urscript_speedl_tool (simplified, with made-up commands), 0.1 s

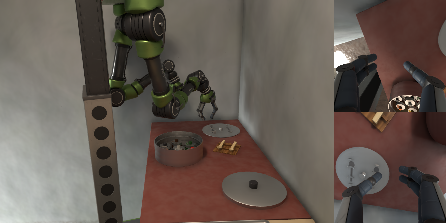R 208 527 1537, -1 100 -4, -93 -2 -36, 37, tips 0 -27 146, 12 27 146, -12 26 146. L 19 484 1622, -16 98 7, 93 18 -33, 58, tips 0 38 145, 12 -37 147, -12 -37 147. Base. Camera 1448, -1 30 95, 100 3 0

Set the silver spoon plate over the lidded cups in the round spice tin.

right: speedl(in_tool([-0.060, -0.228, 0.026, -0.01, -0.08, -0.55]), a=5)
right: rq_move(181)
right: set_thumb([0.000, 0.000, 0.000])
right: set_index([0.000, 0.000, 0.000])
right: set_middle([0.000, 0.000, 0.000])
left: speedl(in_tool([0.000, 0.000, 0.000, 0.00, 0.00, 0.00]), a=5)
left: rq_move(136)
left: set_thumb([0.000, 0.000, 0.000])
left: set_index([0.000, 0.000, 0.000])
left: set_middle([0.000, 0.000, 0.000])
set_base([0.000, 0.000, 0.00])
